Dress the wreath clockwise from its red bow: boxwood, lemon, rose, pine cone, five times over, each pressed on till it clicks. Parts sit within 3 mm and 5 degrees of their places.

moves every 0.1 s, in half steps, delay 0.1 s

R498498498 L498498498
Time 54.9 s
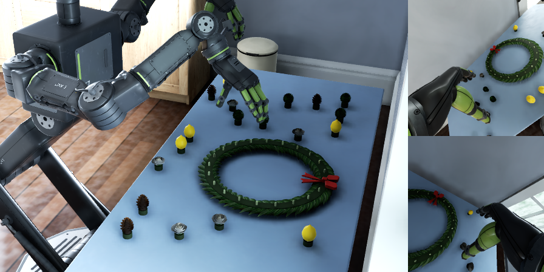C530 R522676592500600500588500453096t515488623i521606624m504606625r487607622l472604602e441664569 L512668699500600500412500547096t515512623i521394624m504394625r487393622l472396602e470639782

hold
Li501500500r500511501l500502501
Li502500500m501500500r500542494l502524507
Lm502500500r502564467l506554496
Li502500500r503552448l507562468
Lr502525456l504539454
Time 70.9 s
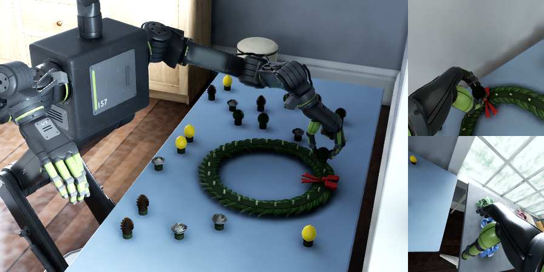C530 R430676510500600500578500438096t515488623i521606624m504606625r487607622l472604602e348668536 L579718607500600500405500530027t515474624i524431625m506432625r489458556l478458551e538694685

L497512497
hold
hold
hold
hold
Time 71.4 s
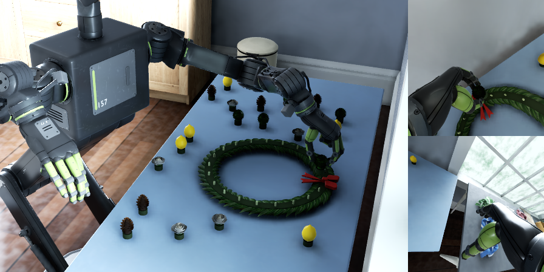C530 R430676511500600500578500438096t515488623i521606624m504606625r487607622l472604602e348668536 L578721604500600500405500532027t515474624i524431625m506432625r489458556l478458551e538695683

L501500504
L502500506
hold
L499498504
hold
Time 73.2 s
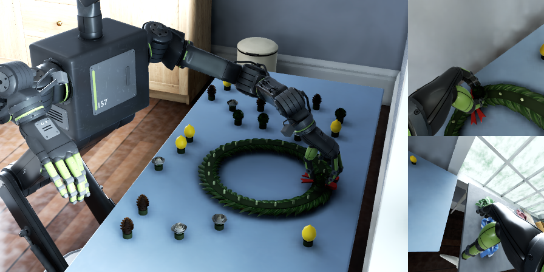C530 R430676510500600500578500438096t515488623i521606624m504606625r487607622l472604602e348669536 L579734603500600501405500532027t515474624i524431625m506432625r490458556l478458551e536700684

L499500503t503472490i498517495m500513495
L499510503t503470489m500514495
L499520503
L499522503i498518495
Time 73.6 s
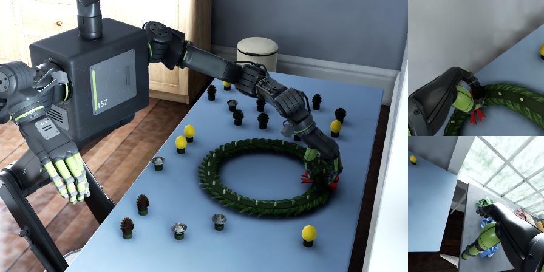C530 R430676511500600500578500438096t515488623i521606624m504606625r487607622l472604602e348669536 L579735603500600500405500532027t516474624i523430625m506433625r490457556l478458551e536701684

L498524501
L498524501
L498524501t502470489i499516496
hold
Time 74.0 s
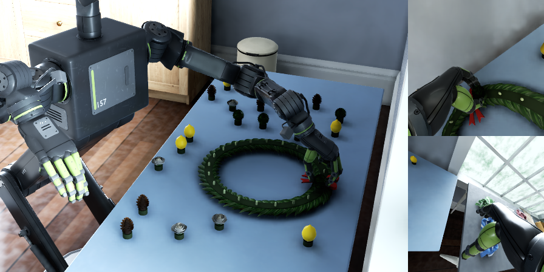C530 R430676511500600500578500438096t515488623i521606624m504606625r487607622l472604602e348669536 L579736603501600499405501532027t516474624i524431625m506433625r490457556l478458551e536701684

hold
L498510501t501484496i498508499m500507498
L498498501t501500500i499500500m500501500
L498496501t500502500i499498500m500498500
L498496501t500504500i500496500m500496500
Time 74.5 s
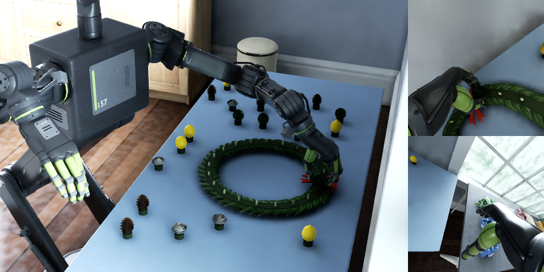C530 R430676511500600500578500438096t515488623i521606624m504606625r487607622l472604602e348669536 L579735603500600500405500532030t516475624i524429626m506431625r490457556l478458551e536701684

L496488501t500506500i500494500m500494500r500501502l500501501
L499476503t500506500m500494500r500502504l501503503
L499458503i500499500m500497500r500501503l501502505
L501446508t500501500r500501506
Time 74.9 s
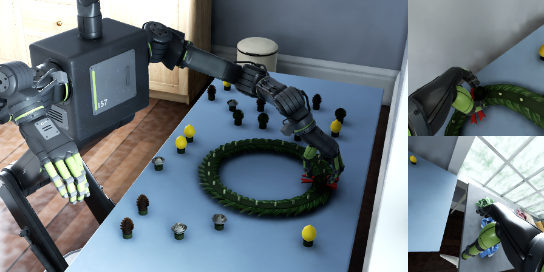C530 R430676510500600500578500438096t515488623i521606624m504606625r487607622l472604602e348669536 L579732603500600500405500532042t516481624i524424625m506425625r490459559l478460553e536700684

L508438529
L517438553r500501505l500500502
L525456585r500500502e506474568
L533476607r500500502l500500502e498478592
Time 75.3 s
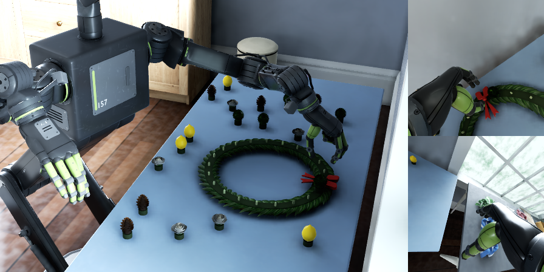C530 R430676510500600500578500438096t515488623i521606624m504606625r487607622l472604602e348669536 L581719611500600500405500532041t516481624i524425625m506425625r490460564l478461557e538695687

L536490617
L536496617l501500502
L534500617
L534498617
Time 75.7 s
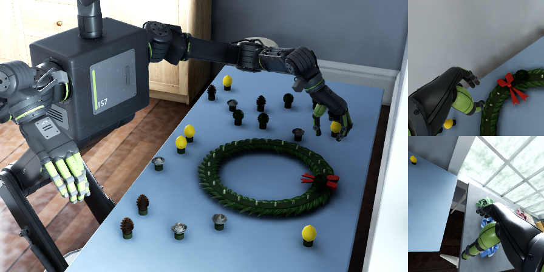C530 R430676511500600500578500438096t515488623i521606624m504606625r487607622l472604602e348668536 L589718637500600500405500532041t516481624i524425625m506425625r490460566l478461559e536691708

L536498617
L536500615
L536502615
L535504613
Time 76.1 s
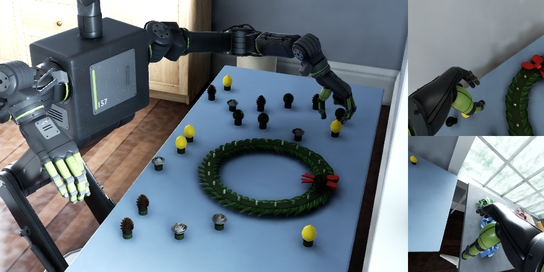C530 R430676511500600500578500438096t515488623i521606624m504606625r487607622l472604602e348668536 L597718662500600501405500532041t516481624i524425625m506425625r490460566l479461559e529686727

L532510605
L529516592497500499500
L522524573
L515530552
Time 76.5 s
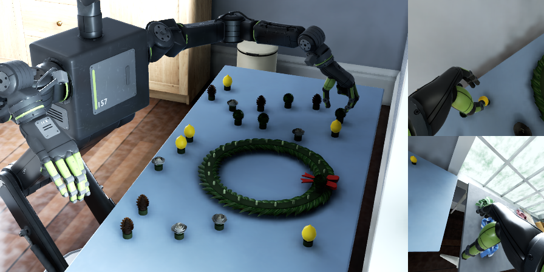C530 R430676511500600500578500438096t515488623i521606624m504606625r487607622l472604602e348668536 L604721685500600500405500532041t516481624i524425625m506425625r490460566l479461559e522679738

L508530529
L504524511
hold
L500502500
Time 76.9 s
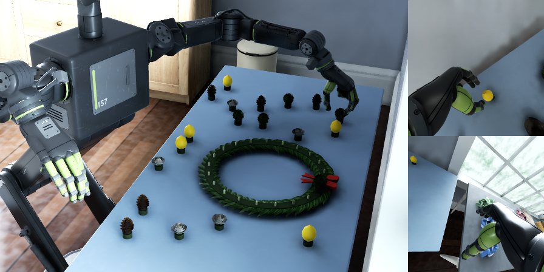C530 R430676511500600500578500438096t515488623i521606624m504606625r487607622l472604602e348668536 L606727690500600500405500532041t516481624i524425625m506425625r490460566l479461559e520678741

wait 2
L497498499
hold
L499506498
L500524494
L500540494t500497500i500502500m500502500
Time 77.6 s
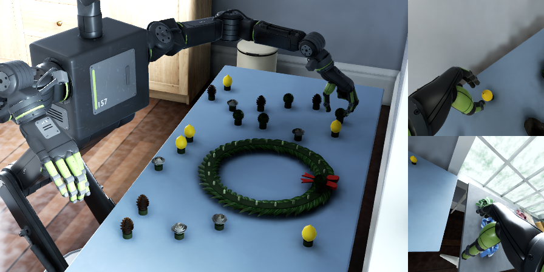C530 R430676511500600500578500438096t515488623i521606624m504606625r487607622l472604602e348668536 L606728690500600500405500532041t516481624i524425625m506425625r490460566l479461559e520678741

L501548496t500488499i500506499m500506499r500500498l500500499
L499542498t499496500i500505500m500505500r500501500l500500501
L499528498t499497500i500505500m500504500r500500501
L499514498t500499501i500504501m500504501r500500501
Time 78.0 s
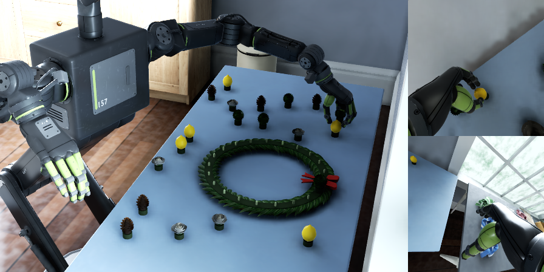C530 R430676511500600500578500438096t515488623i521606624m504606625r487607622l472604602e348668536 L606738689500600500405500533029t515474624i524430625m506430625r490460565l479461559e520681740

Li500505500m500504500
Lt500500501i500505500m500505500
Lt500495499i500503499m500502499
Lt501484496i499507498m500506498r500500498l500500498
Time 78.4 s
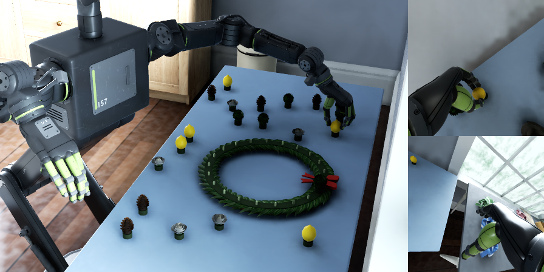C530 R430676511500600500578500438096t515488623i521606624m504606625r487607622l472604602e348668536 L606739689500600500405500533027t515476625i524434626m506433626r490460566l479461560e521681739

Lt503473491i498511497m500510496r500500497l501500497
Lt503471490i498513496m500513495
Li498515495m500514494r500500497l501499497
L500492500m500515494r500500497
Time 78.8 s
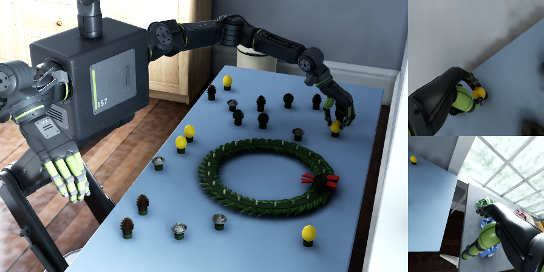C530 R430676511500600500578500438096t515488623i521606624m504606625r487607622l472604602e348668536 L606739689500600500405500533023t515472624i524434626m506433625r490460563l479461557e521681739

L498482501t503472490l501500498
L498470501r500500497l500500498
L500460500
L500466500r500499497l500500498
